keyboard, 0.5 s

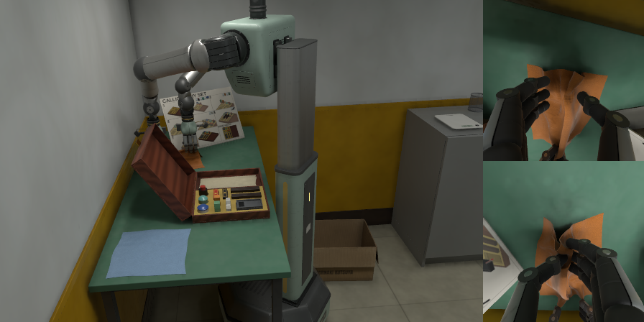R -282 786 1844, 0 100 -1, 19 -1 -98, 0, tips 0 -3 143, 23 13 146, 0 13 150, -23 13 147. L -439 792 1809, 1 100 -2, -19 2 98, 44, tips 0 31 145, 23 -30 147, 0 -30 147, -23 -30 147. Base. Camera 858, -2 42 91, 100 4 0

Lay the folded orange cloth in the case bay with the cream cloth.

R> d21 r32 w2 e2
